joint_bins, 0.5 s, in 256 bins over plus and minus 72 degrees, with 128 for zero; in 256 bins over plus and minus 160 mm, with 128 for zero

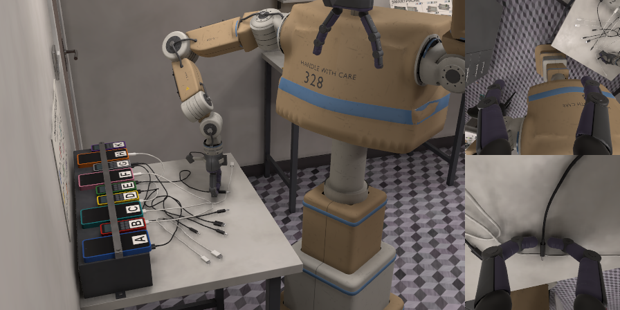R joints 61 66 -119 119 -42 -32 -85, 171 -368 0, -2 4 -100, -81 -58 -1, 14, tips 0 -15 130, 0 15 131. L joints 169 6 -117 94 -74 77 -102, 255 124 559, 0 0 -100, 0 -100 0, 126, tips 0 75 146, 0 -74 147. Torso joints 617. Base. Camera 1204 715 870, -64 -63 -44, -69 72 -2

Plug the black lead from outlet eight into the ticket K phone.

128 128 128 128 128 128 128 7 128 132 128 128 124 128 128 128 128 128 128 128 128 255 128 128 128 128 128 128 128 128 128 128
